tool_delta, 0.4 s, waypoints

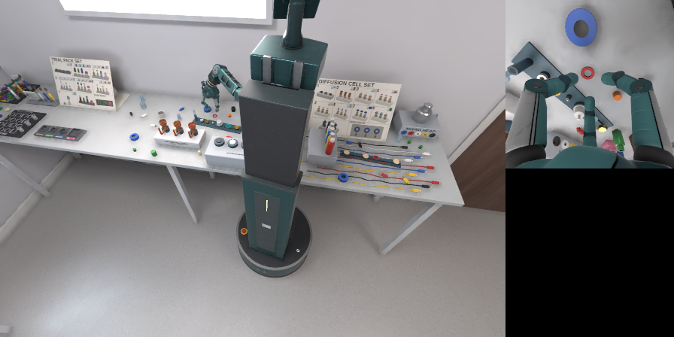R -268 922 1206, 0 100 0, 100 0 8, 42, tips 0 -29 152, 26 15 152, -25 15 152. Base. Camera 986, -3 79 62, 100 3 0

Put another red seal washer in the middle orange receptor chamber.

R500499554500500500501t500500500i500500500m500500500 B500500500
